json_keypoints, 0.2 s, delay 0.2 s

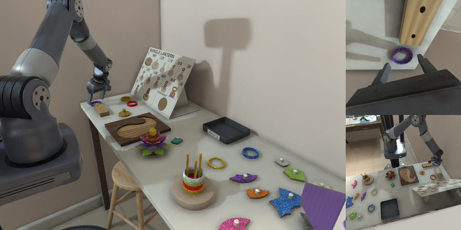R 337 499 832, -21 35 -91, -87 -50 1, 76. Base. Camera 127 -690 1286, 45 78 -44, 86 -50 0
{"arm": {"points": [362.5, 457.8, 941.7, 379.1, 523.4, 831.5, 295.8, 475.3, 832.3]}, "base": [0.0, 0.0, 0.000]}

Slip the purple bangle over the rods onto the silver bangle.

{"arm": {"points": [361.9, 457.8, 926.7, 368.9, 517.7, 816.5, 304.6, 480.6, 817.3]}, "base": [-0.1, -0.1, 0.000]}
